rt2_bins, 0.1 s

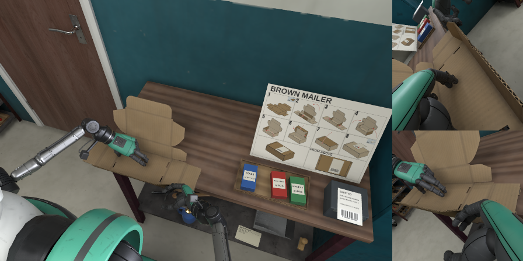R 335 -148 819, -28 82 -49, 96 24 -14, 42, tips 15 18 124, 24 75 126, 6 75 125, -10 40 66, -22 39 60. L 459 56 794, 18 -3 -98, 1 100 -3, 96, tips 15 12 122, 23 -105 124, 6 -106 125, -10 -40 66, -22 -39 59. Base. Camera -8 -387 1737, 58 21 -79, 33 -95 -1

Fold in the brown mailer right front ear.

0 136 130 128 128 129 133 142 128 128 128 128 128 128 128 128 128 128 128 128 128 128 128 128 128 128 128 128 128 20 128 128 128 128 129 129 128 128 128 128 128 128 128 128 128 128 128 128
